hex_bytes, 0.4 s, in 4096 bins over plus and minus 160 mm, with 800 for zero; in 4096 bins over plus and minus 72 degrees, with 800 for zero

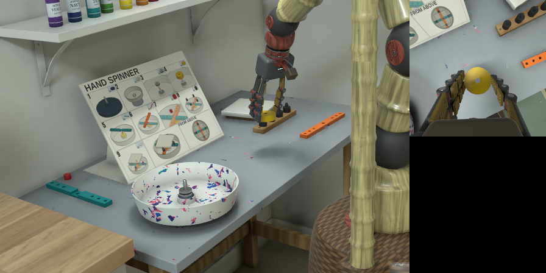R 132 566 1668, -17 95 27, 88 2 48, 56. Base. Camera 703, -3 35 93, 100 8 0

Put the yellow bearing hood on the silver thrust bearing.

6283AB73C8587E3737A4F800800800
